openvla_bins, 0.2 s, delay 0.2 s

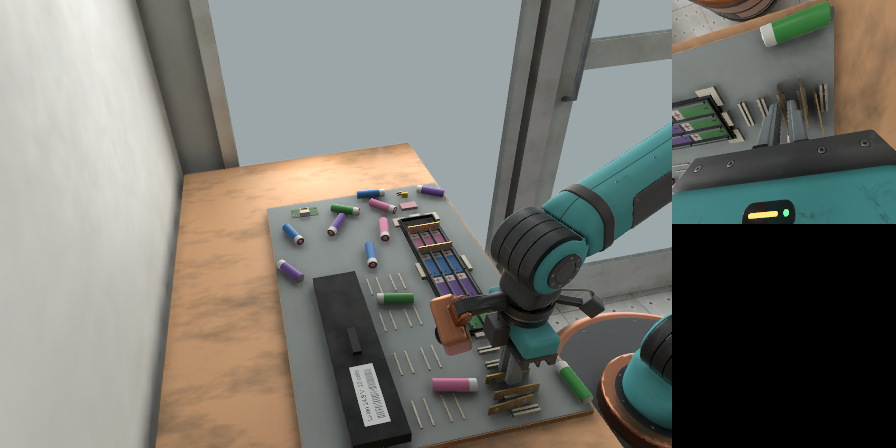R 253 212 730, 6 81 58, 19 56 -80, 12. Camera 648, -6 -81 -58

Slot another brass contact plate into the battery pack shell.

128 128 128 128 128 128 0
